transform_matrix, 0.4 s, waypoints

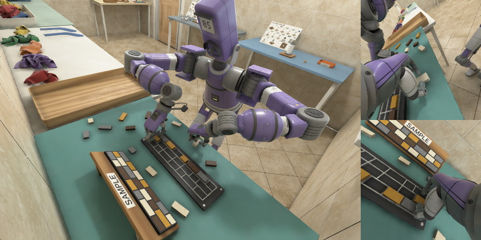R 519 -68 24, -10 3 -99, 97 -23 -10, 15, tips 17 26 107, 17 68 107, 6 43 74, -10 40 66. L 428 90 23, 0 0 -100, 9 100 0, 8, tips 18 -30 107, 18 -62 108, 6 -44 65, -10 -42 57. Base. Camera 954 277 605, -67 -37 -64, -55 83 10
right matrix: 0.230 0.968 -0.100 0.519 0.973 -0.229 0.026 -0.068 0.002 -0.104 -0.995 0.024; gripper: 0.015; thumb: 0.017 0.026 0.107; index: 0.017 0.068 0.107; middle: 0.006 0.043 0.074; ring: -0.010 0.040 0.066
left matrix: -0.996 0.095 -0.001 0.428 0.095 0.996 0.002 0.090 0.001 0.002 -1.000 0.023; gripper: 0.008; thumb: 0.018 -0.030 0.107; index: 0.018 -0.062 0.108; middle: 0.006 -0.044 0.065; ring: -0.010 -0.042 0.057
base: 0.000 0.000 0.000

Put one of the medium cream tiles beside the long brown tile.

right matrix: 0.369 0.925 -0.087 0.506 0.930 -0.367 0.037 -0.073 0.003 -0.095 -0.996 0.042; ring: -0.010 0.040 0.065
left matrix: -0.987 -0.159 -0.005 0.454 -0.159 0.987 0.020 0.097 0.002 0.021 -1.000 0.054; gripper: 0.000; thumb: 0.018 -0.035 0.104; index: 0.019 -0.056 0.105; middle: 0.006 -0.045 0.063; ring: -0.010 -0.043 0.056
